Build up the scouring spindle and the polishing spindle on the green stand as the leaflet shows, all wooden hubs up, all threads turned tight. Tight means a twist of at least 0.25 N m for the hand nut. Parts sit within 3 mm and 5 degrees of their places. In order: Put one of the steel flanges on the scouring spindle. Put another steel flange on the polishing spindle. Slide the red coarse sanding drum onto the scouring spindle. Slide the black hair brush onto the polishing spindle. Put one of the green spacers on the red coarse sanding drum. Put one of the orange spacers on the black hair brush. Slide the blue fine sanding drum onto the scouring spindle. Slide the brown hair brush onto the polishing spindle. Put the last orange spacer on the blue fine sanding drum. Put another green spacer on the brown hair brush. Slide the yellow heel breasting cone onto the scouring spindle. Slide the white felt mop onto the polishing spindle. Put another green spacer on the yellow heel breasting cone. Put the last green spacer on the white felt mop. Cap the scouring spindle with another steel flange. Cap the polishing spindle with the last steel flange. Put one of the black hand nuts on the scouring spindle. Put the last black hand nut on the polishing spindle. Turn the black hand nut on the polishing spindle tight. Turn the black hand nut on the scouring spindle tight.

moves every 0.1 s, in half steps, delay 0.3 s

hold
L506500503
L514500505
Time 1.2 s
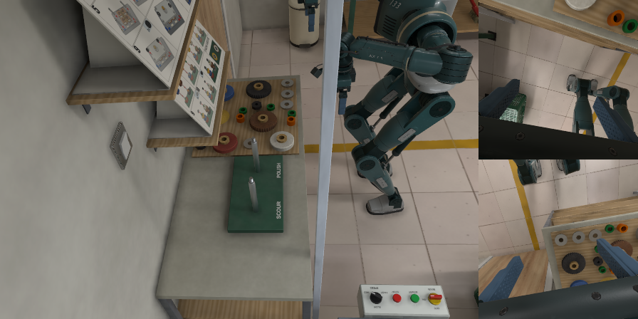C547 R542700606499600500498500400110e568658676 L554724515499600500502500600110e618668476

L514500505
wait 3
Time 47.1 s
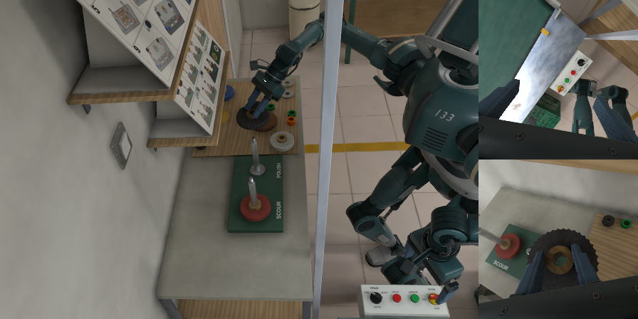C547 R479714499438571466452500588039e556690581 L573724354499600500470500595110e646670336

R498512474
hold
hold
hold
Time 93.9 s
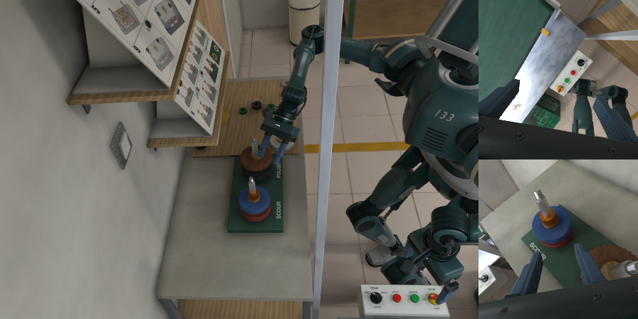C547 R491733467455571445422500563048e542693568 L573724354499600500470500595110e646670336

R526518609502512498500
R526518609502514500500
R529516607500516500500
R533518605500518500500
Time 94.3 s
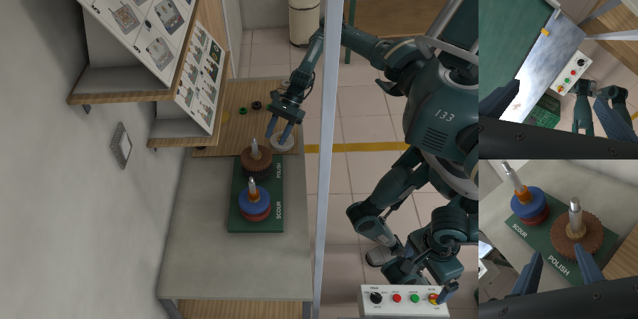C547 R497736490451570449428500569048e561695584 L573724354499600500470500595110e646670336

R535520606500516500500e610498524
R535524604500514498500e607498516
R533526603500512498500e600496505
R531532603500510500500e593492498
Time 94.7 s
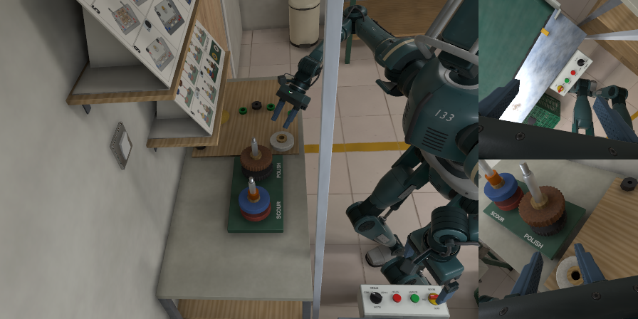C547 R504740514445570455437500578048e585694594 L573724354499600500470500595110e646670336

R531540601500506500500e579494493
R528546595500504500500e561500491
R524552587500504500500e545506492
R519552562e524508496
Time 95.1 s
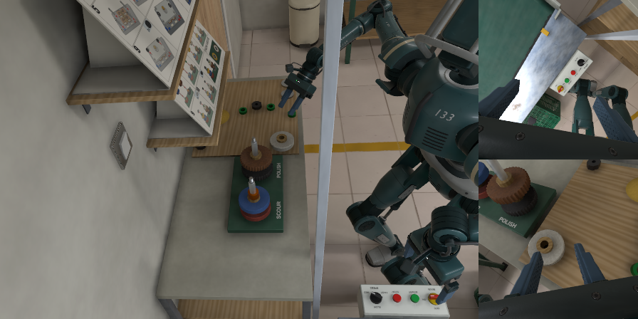C547 R511746537441571460444500583048e607693595 L573724354499600500470500595110e646670336

R511544535502502500500e508506501
R505526514e500506498
R502510504
hold
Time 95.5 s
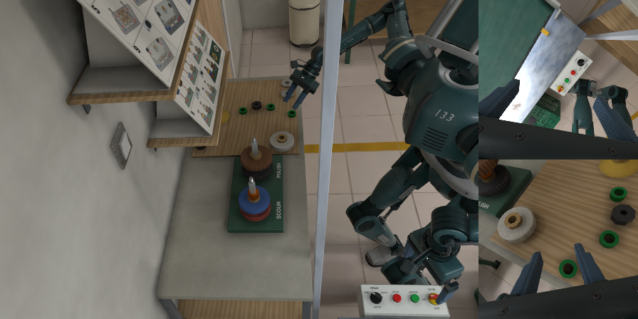C547 R516757555440571462447501585048e618694594 L573724354499600500470500595110e646670336

hold
R500512500500504500500
R500524498500506500500
R500532496500506500500
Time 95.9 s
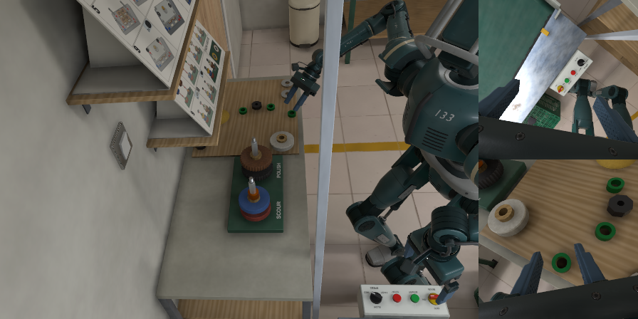C547 R516760557440571463447500585048e618695594 L573724354499600500470500595110e646670336

R500534498500506500500
R500528500
R500520500
R500512502
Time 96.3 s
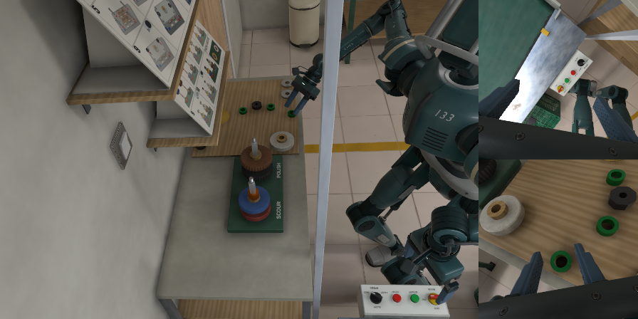C547 R516765556439571465451500587048e616694594 L573724354499600500470500595110e646670336

hold
hold
R502500500500500500460
R500500500500500500460
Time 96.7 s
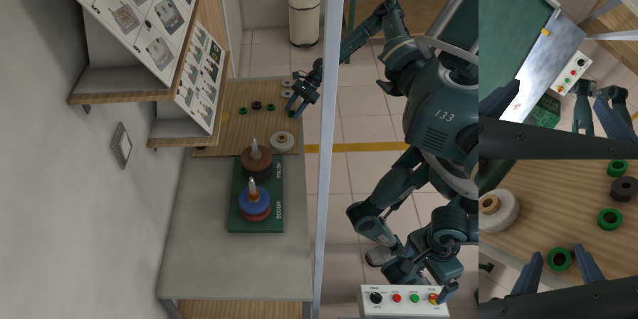C547 R516769557438571465451500587048e613694595 L573724354499600500470500595110e646670336

R500500500500500500460
R500500500500500500465
hold
hold
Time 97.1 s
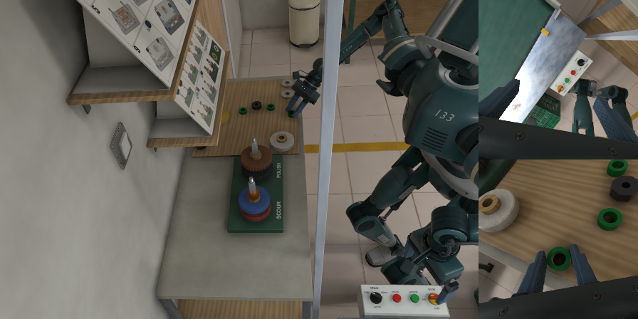C547 R516769557438570465451500587032e613694595 L573724354499600500470500595110e646670336

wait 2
R498480496
R493456487e512498499
R483436470e502496500 Le500498500
R474426452500500500500e488492503
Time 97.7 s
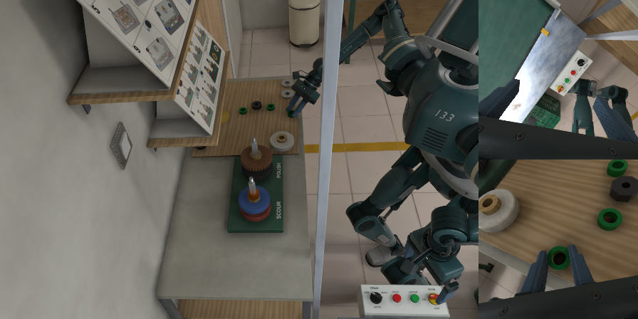C547 R516769556438571465451500587030e613694595 L573724354499600500470500595110e646670336

R469428437e470498503
R462430430e453506506
R460436426e439512505
R460438426e430510502
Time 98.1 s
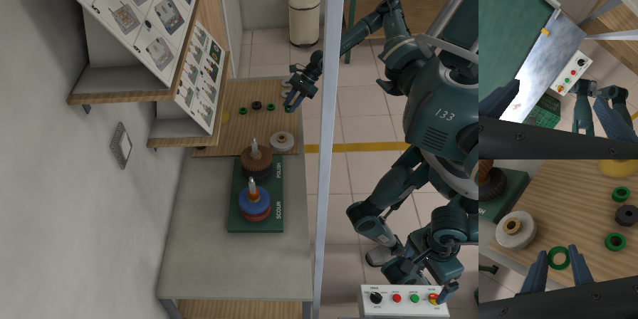C547 R512754549438571466451500587030e613692595 L573724354500600500470500595110e646669336

R461442424
R461442424
R459444422
R459448420500498500500
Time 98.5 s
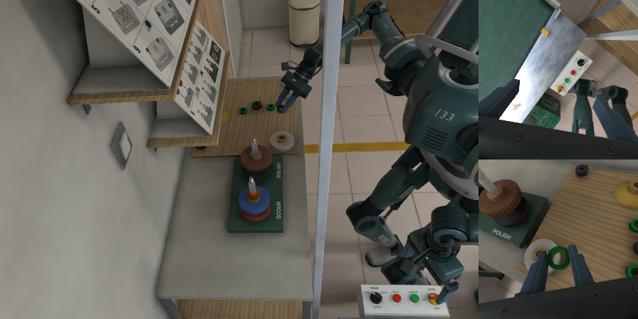C547 R504741533438571466451500587030e601694596 L573724354499600500470500595110e646670336

R457452418
R457454418
R455458416
R455462416
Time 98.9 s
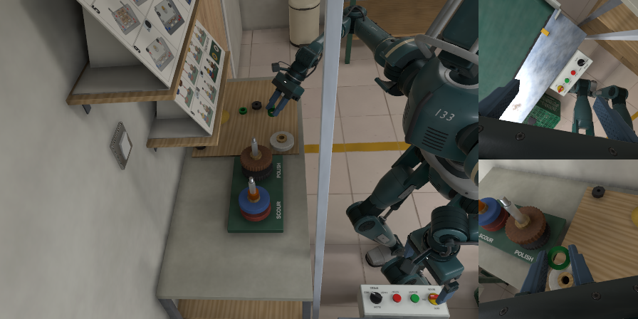C547 R496729515439571465451500587030e581694593 L573724354499600500470500595110e646670336

R456476414
R457488416e421482437
R466504433e442488449
R478514456
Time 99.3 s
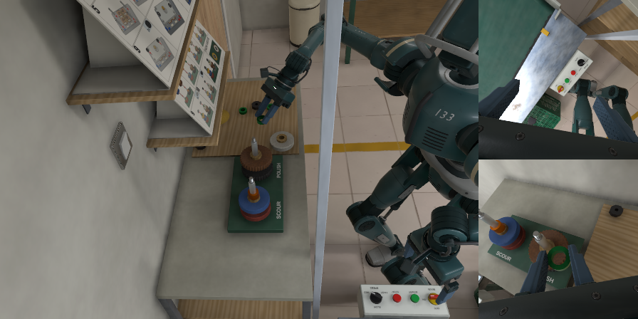C547 R486720497439571465451500587030e559692583 L573724354499600500470500595110e646670336

R490514479
hold
hold
hold
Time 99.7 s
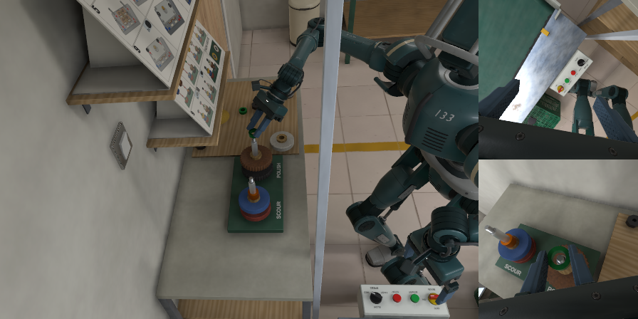C547 R480721483439571465451500587030e545690571 L573724354499600500470500595110e646670336

R498516502
R498530502
R498534502
R500532502
R502536502
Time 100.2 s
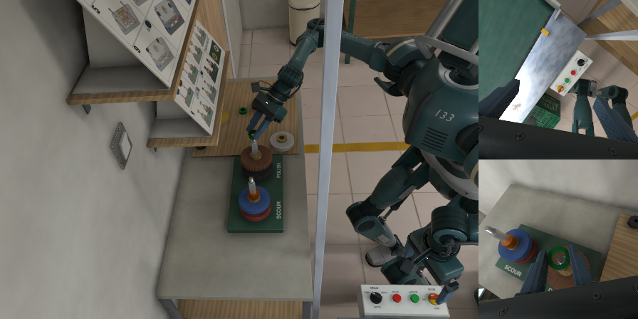C547 R479722483439571465451500587030e545691571 L573724354499600500470500595110e646670336

R500540500
R500556502
R502562502
R502548502502502500500
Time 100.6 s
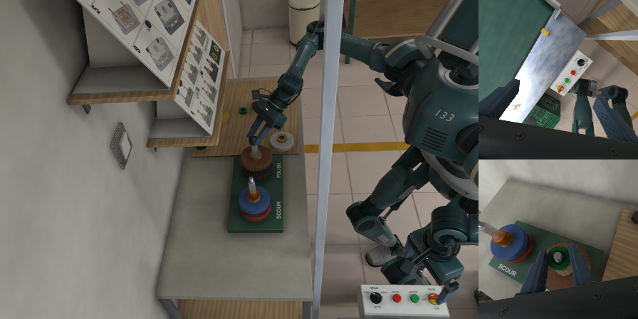C547 R479730483438570465451501587030e545693571 L573724354499600500470500595110e646670336

R502530502504502498517
R502516502
R500504502500500500500
hold
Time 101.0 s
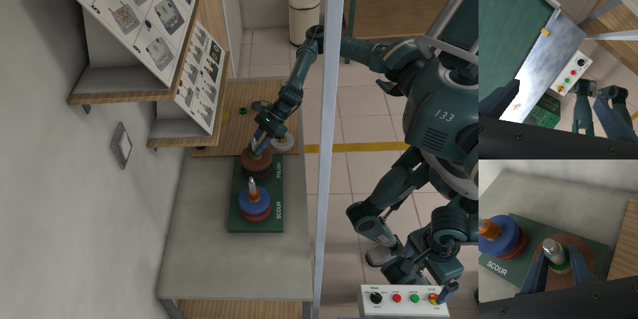C547 R479741483438570465451501587030e545697571 L573724354499600500470500595110e646670336

hold
hold
R519490510
R540482524
R552488549
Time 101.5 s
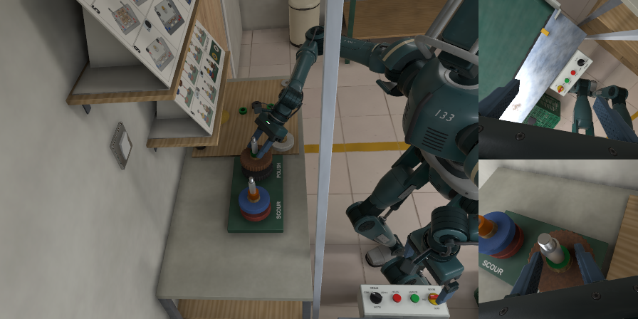C547 R479743484438571465451500587047e545698571 L573724354499600500470500595110e646670336

R550502571
R524512591500498500500
R491516600
R465514601500498498500
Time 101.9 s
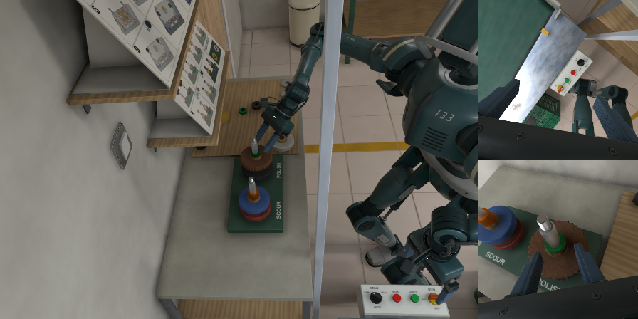C547 R486741490438571466451500587047e551697577 L573724354499600500470500595110e646670336

R451512598500498498504
R441510595500498500500
R437510593500498500500
R436512591500496500500
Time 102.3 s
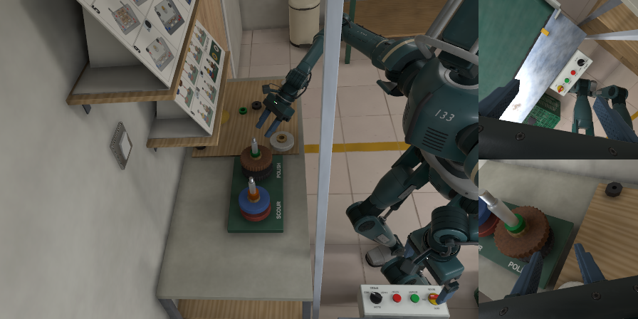C547 R486744510439571465450500587047e567696587 L573724354499600500470500595110e646670336

R432514586500496502500
R428516582500496502500e469502487
R425516580502494500503e460500480
R421508577
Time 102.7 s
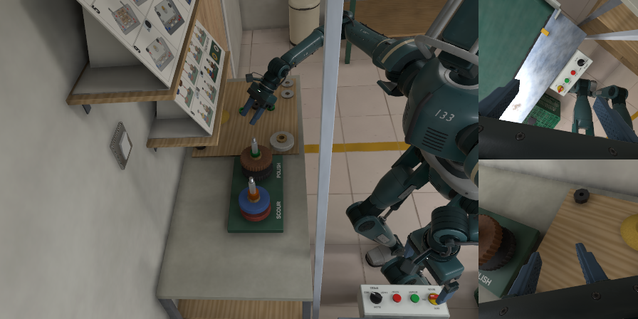C547 R472746531440571463448501586051e570696589 L573724354499600500470500595110e646670336

R421500575
R429504572500498500500
R436508567
R453522550
